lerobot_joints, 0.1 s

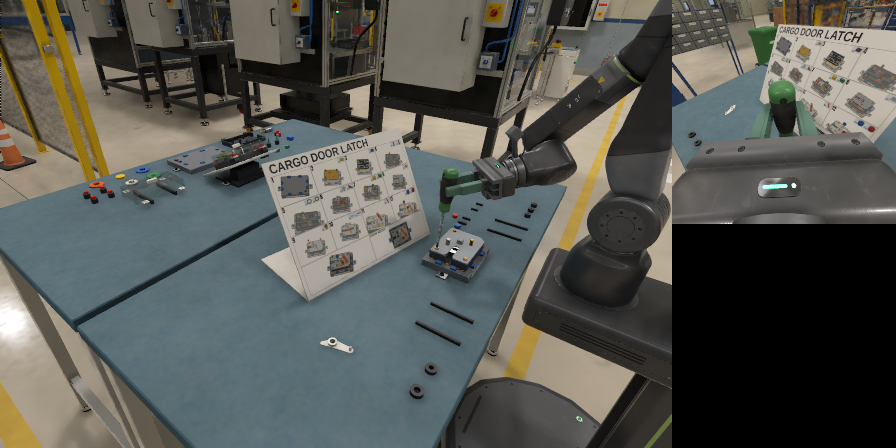R joints 9 13 133 117 57 -149, 386 147 208, 73 64 -23, 66 -75 0, 32. Torso joints 487. Base. Camera 141 887 553, 51 -69 -52, -80 -60 2
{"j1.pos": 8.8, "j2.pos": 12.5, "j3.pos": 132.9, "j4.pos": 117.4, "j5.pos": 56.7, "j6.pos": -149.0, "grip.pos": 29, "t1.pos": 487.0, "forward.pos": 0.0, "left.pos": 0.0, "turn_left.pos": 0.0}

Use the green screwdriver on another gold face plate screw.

{"j1.pos": 9.1, "j2.pos": 12.5, "j3.pos": 131.4, "j4.pos": 113.5, "j5.pos": 57.1, "j6.pos": -146.4, "grip.pos": 0, "t1.pos": 486.9, "forward.pos": 0.1, "left.pos": -0.1, "turn_left.pos": 0.0}
